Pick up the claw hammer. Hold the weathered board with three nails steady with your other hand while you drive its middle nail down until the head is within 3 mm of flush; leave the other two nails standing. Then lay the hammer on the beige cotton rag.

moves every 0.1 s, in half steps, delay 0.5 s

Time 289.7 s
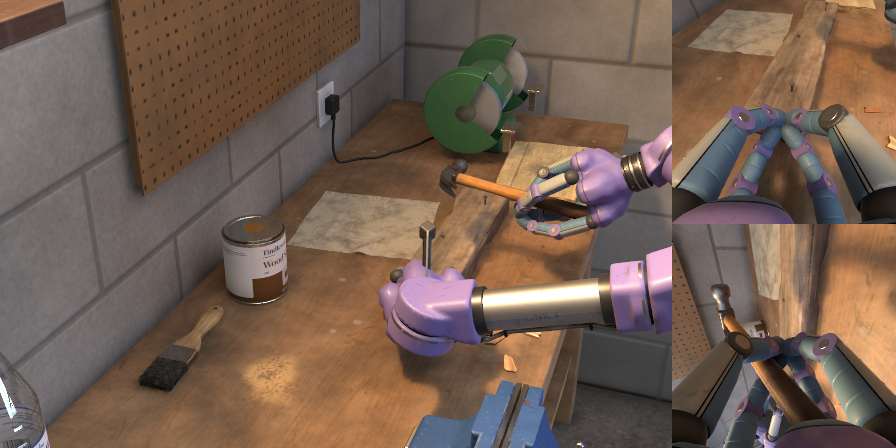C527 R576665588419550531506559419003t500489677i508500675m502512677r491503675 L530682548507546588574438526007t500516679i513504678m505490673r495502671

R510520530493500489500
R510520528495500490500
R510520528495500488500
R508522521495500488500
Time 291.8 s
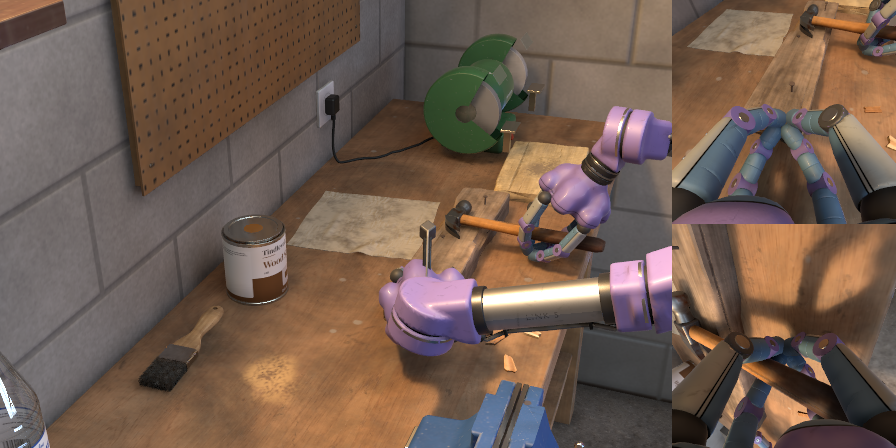C527 R583689601451586516526531409003t500489677i508500675m502512677r491502675 L530682548507546588574438526007t500516679i513503678m506489673r495502671

Rt500499500i501500500m500501500r499500500
Rt500497500i503500500m500503500r498500500
Rt500496500i504500500m500504500r496500500
Rt500491500i509500501m499507500r489499501
Rt500489500i510500502m499507500r486497502
Rt500490501i509500503m499506501r486497503
Rt500493501r490497503
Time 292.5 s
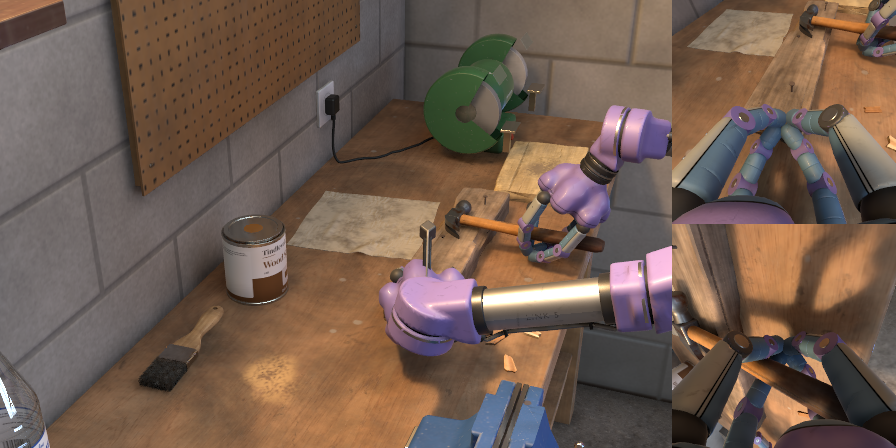C527 R583689601452587515526530408007t500487678i510500676m502514678r490503676 L530682548507546588574438526007t500516679i513503678m506489673r495502671

Rt500498501i503500501m499502501r496498502 Lt500495498
Rt500504498i496500498m499496498r505500498
R495502503499500498500t500503500i501500500m499501500r503501499
R488504505t500504498i494500497m500494497r508501496
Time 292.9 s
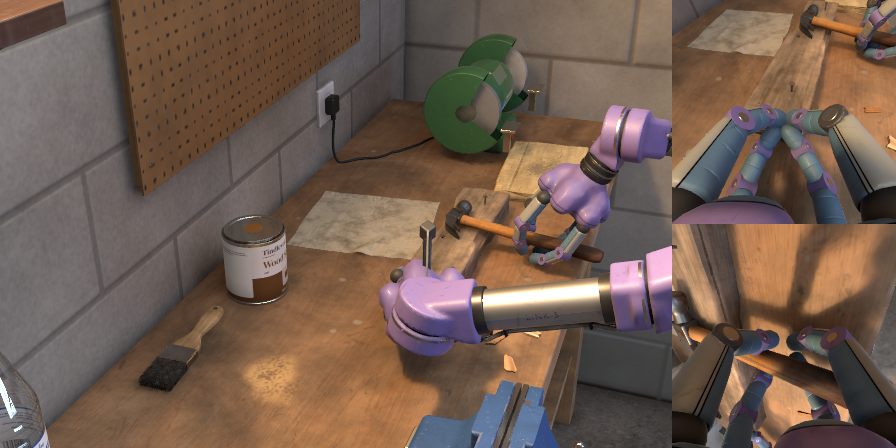C527 R583689601452587515526530408025t500476678i519500677m501521678r478501677 L530682548507546588574438526007t500516679i513503678m506489673r495502671

R484506506499500498500t500508496i487500493m500487493r514500493
R484506506499500498500t500512493i482500490m500481490r519500490
R483504508499500498500t500509495m500487493r513500493
R484504506499500498500t500501500i499501500m501499500r502499500
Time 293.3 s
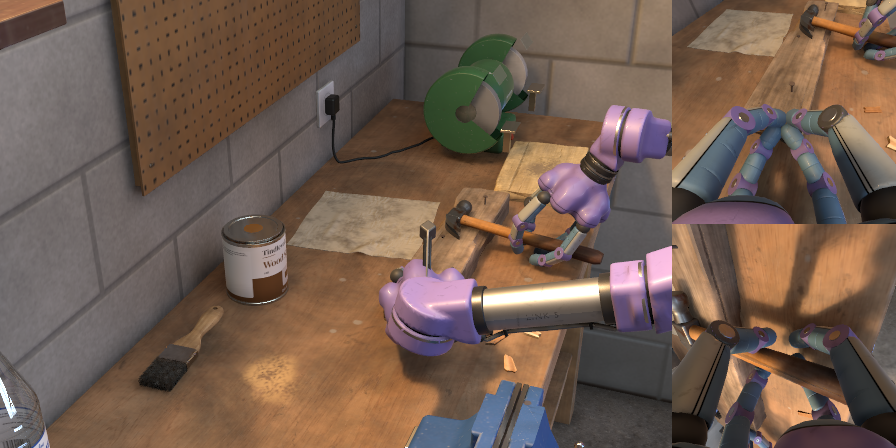C527 R583689601452587515526530408027t500475678i521500678m500521678r474499678 L530682548507546588574438526007t500516679i513503678m505489673r495502671

R488502505t500498502i502502501m501501501r499500501
R495502503t500497502i504501502m501503502r497501502
Rt500495503i507501504m500507504r494500504
Ri507501504m500507504r494500504
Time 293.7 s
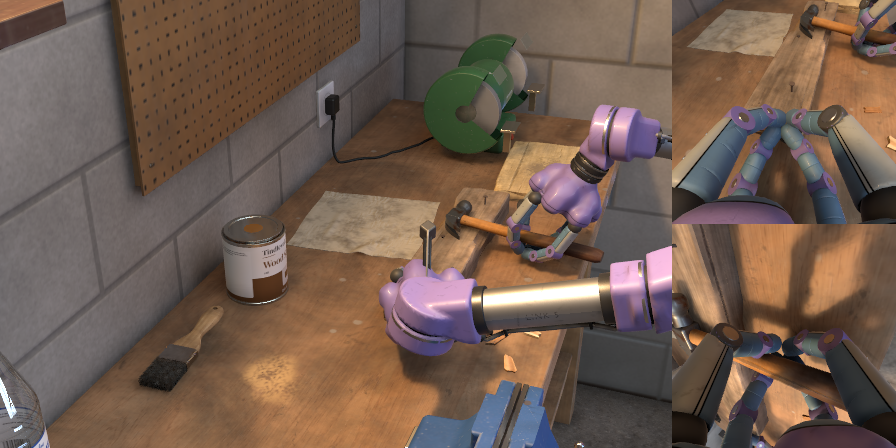C527 R580690602454588514527529408007t500484673i510499672m499510672r487500672 L530682548507546588574438526007t500516679i513503678m505489673r495502671

Rt500495503i510501504m500510504r492500504
Ri507500503m500507503
hold
hold
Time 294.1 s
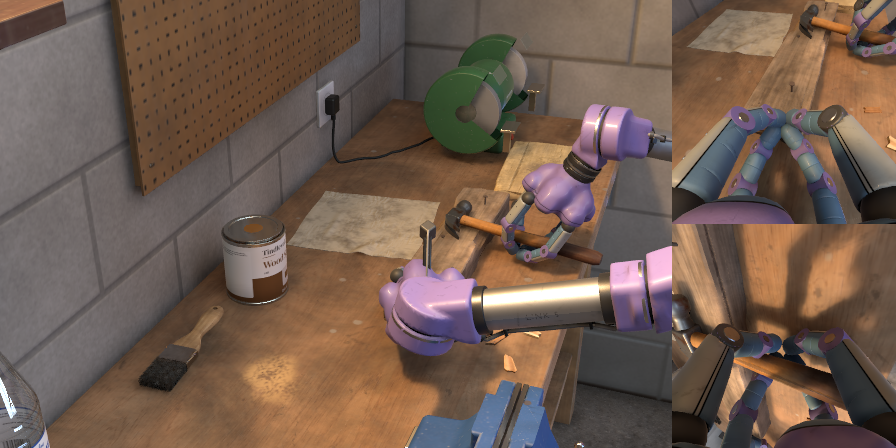C527 R578691603455588514527528408011t500482675i513499674m500513674r485500674 L530682548507546588574438526007t500516679i513503678m505489673r495502671

Ri503500501
R500502500
hold
Ri503500502
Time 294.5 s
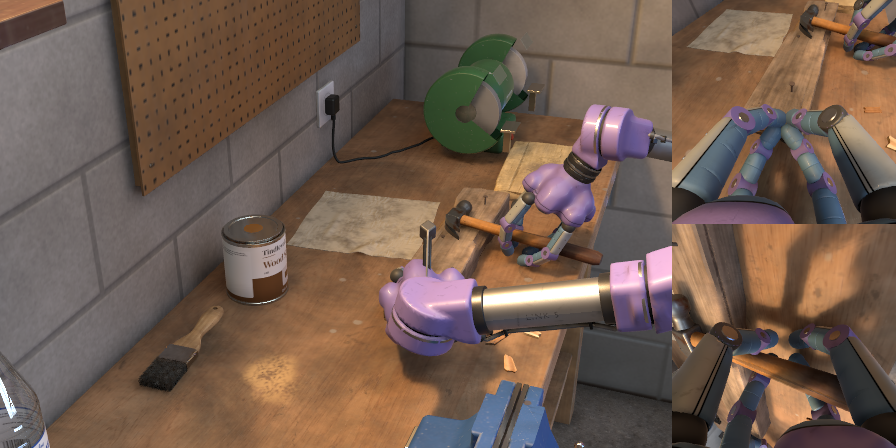C527 R578691603455588514527528408025t500477678i522500678m500522678r478500678 L530682548507546588574438526007t500516679i513503678m505489673r495502671

Ri504501502
Rm500501500
Rt500504500i499501501m500495500r504500500
Rt500505500i497501501
Rt500505500i497500501m500495500r505500500
Rt500505500i496500501m500494500r505500500
Rt500505500i495500500m500495500r505500500
Rt500505500i495500500m500494500r505500500
Rt500499500i495500500r505500500
Rt500505497i492500496m500492495r507500496
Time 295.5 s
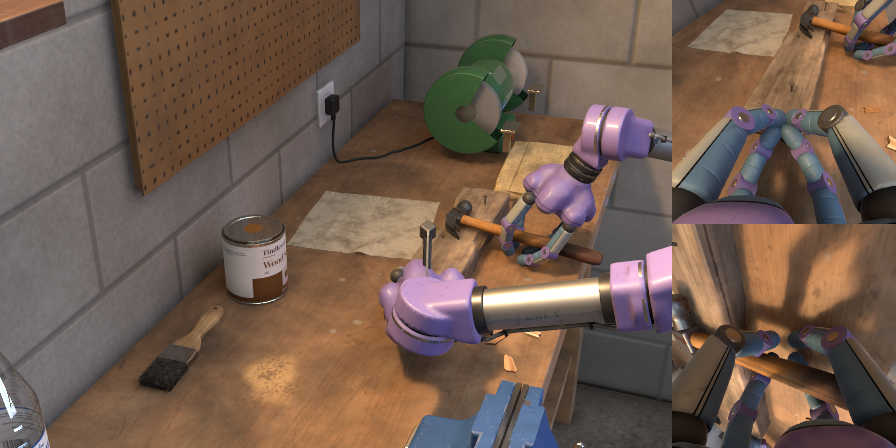C527 R578691603455588514527528408022t500479679i520500678m500520679r479500679 L530682548507546588574438526007t500516679i513503678m505489673r495502671

Rt500511493i485500490m500485489r515500490
Rt500508496i491501493m500490493r510500493
Rt500507496i490501493m500489493r510500494
Rt500508495i488501492m500487492r512500493
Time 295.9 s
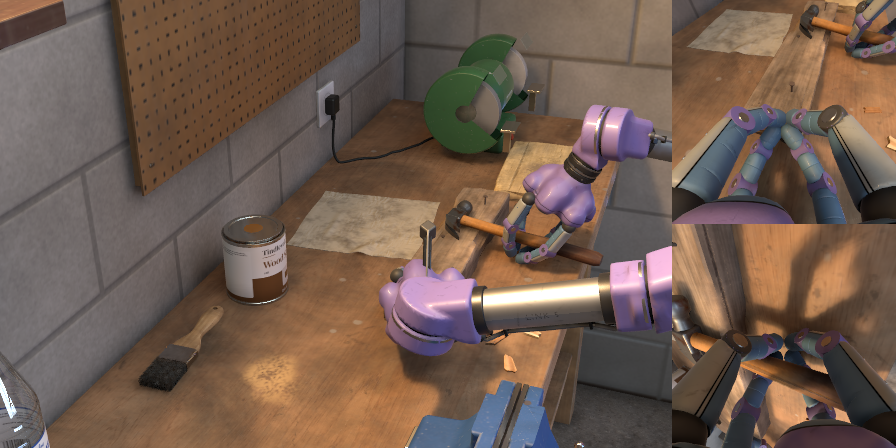C527 R578691603455588514527528408009t500485679i514500679m500514679r485500679 L530682548507546588574438526007t500516679i513503678m505489673r495502671

Rt500509495i487501492m500486491r513500492
Ri486501492m500485491
Rr513500492
Rt500509495 Lr492497505
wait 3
Ri487500492m500486492r512500493
hold
Rr512501493
hold
Rt500508495
Ri488501492
Rm500487492
hold
hold
Rt500509495i487500492m500486491
hold
R498494499501500502500
R496486501505500510500
R496480501508500515500
R496478501509500517500m500486492
R494478500509500517500
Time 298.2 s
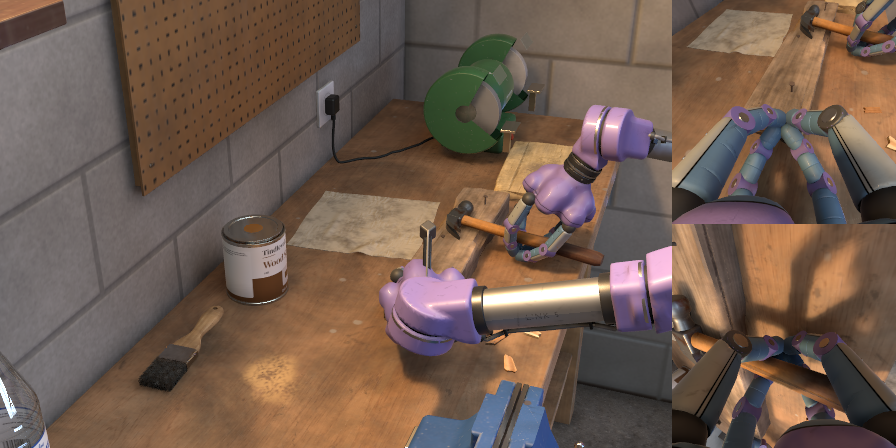C527 R578691603455588514527528408002t500488677i510499676m500510677r489500676 L530682548507546588574438526007t500516679i513503678m505489673r495502671

R494478500510500515500
R496472499506500514500t500510494i486501491m500484490r513501492
R499464498503500511500t500512492i482501488m500481487r517501489
R497458495502500509500t500515491i479501486m500478485r520501487
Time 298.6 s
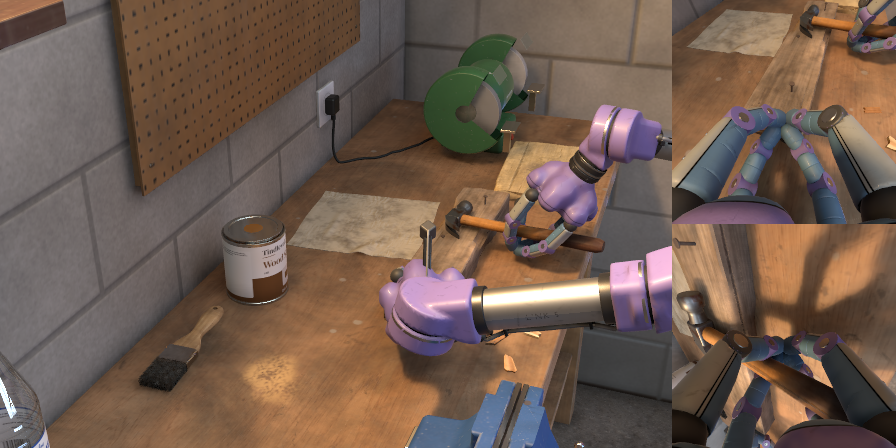C527 R577688603450585517525533409002t500489677i510499676m500510676r489500676 L530682548507546588574438526007t500516679i513503678m505489673r495502671

R494456492501500511500t500516490i476500483m500475482r525499483
R490456485502500513500t500519488i473500480m500471479r528499480
R487458475506498516500t500520486i470500477m500469476r531499477
R482462468509498517500r530499477
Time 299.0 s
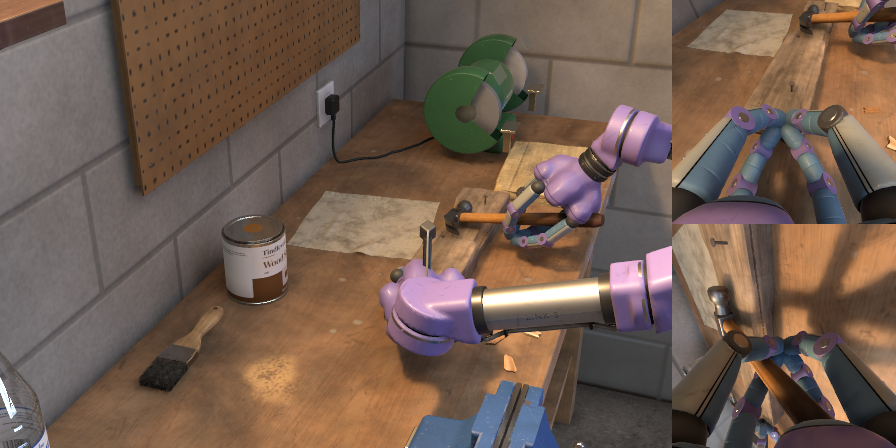C527 R576683603441577522521541411002t500489677i510499676m500510677r489500676 L530682548508546588574438526007t500516679i513503678m505489673r495502671

R481466465511500520500i471500478m500470477r529499478
R482468463511500520500
R481468465511498520500
R481468467509498519500
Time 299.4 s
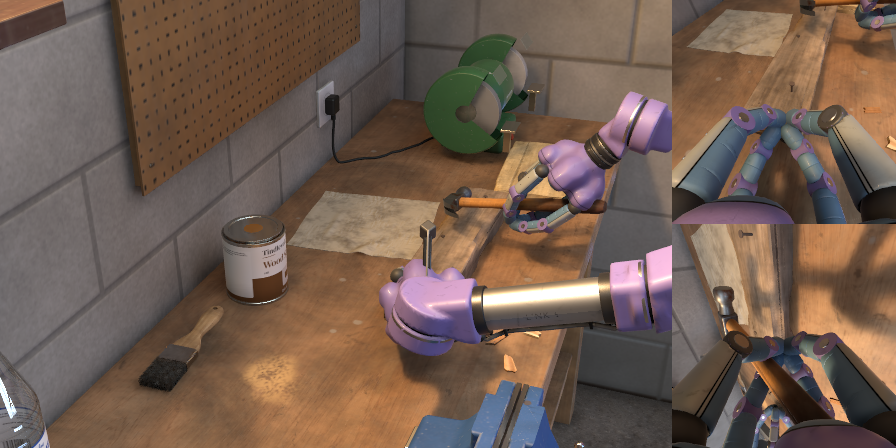C527 R574673601435573522518543411000t500490676i509500676m500509676r489501676 L530682548508546588574438526007t500516679i513503678m505489673r495502671

R488478478506500514500
R497490491
hold
hold
